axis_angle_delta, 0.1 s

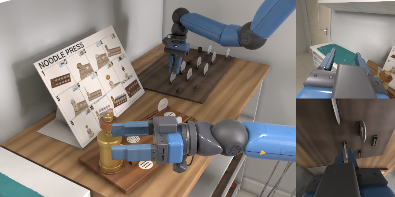R 502 -444 66, 6 20 -98, -96 28 0, 18. L 533 336 268, 97 25 0, 25 -97 0, 64. Base. Camera 384 842 670, 15 -85 -50, -98 -18 1

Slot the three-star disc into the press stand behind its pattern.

right position: 0.0 0.0 0.0; gripper: 0.0
left position: 0.0 0.0 0.0
base: 0.0 0.0 0.0
